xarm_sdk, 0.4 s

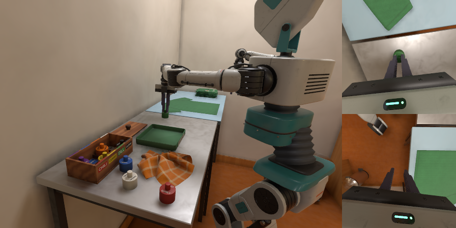R 476 -226 158, 0 0 -100, 84 54 0, 35. L 619 242 49, 0 0 -100, -76 -65 0, 14. Base. Camera -367 820 396, 80 -51 -31, -52 -85 4
right.set_servo_cartesian([476.0, -225.6, 157.8, -179.9, 0.0, 122.7])
right.set_gripper_position(234)
left.set_servo_cartesian([619.4, 242.4, 49.5, 179.8, -0.2, -49.3])
left.set_gripper_position(96)
base.move(0.0, 0.0, 0.0)

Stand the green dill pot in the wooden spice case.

left.set_servo_cartesian([615.4, 246.6, 104.9, 179.7, -0.2, -49.3])
left.set_gripper_position(0)
base.move(0.1, 0.0, 0.0)
